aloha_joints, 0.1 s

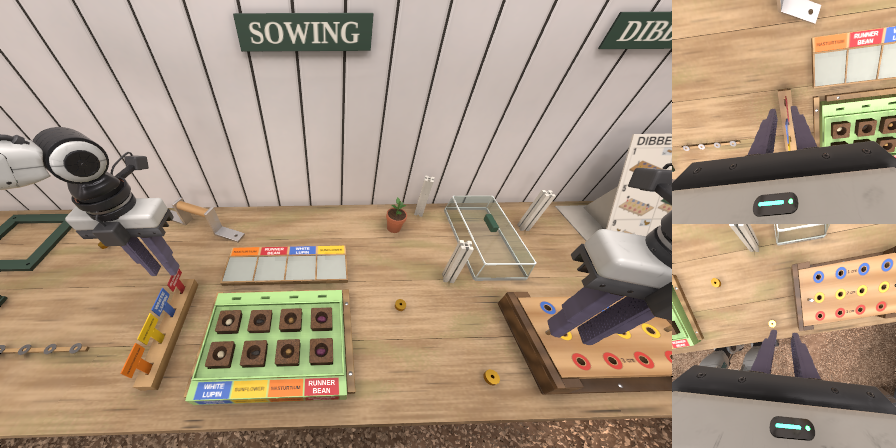R joints 98 85 -89 136 -83 96 67, 299 -330 195, 0 0 -100, -28 -96 0, 27. L joints 110 60 -124 99 97 -72 39, 459 350 113, 0 0 -100, 5 -100 0, 27. Torso joints 390. Base. Head 0 46. Camera 151 0 560, 69 0 -72, 0 -100 0
[1.920, 1.040, -2.168, 1.734, 1.700, -1.258, 0.673, 0.21, 1.714, 1.486, -1.556, 2.367, -1.450, 1.674, 1.167, 0.21, 0.390, 0.000, 0.000, 0.000, -0.001, 0.802]

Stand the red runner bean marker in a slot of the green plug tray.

[1.906, 1.037, -2.170, 1.733, 1.692, -1.245, 0.664, 0.18, 1.714, 1.485, -1.556, 2.367, -1.450, 1.674, 1.167, 0.21, 0.390, 0.000, 0.000, 0.000, -0.001, 0.802]
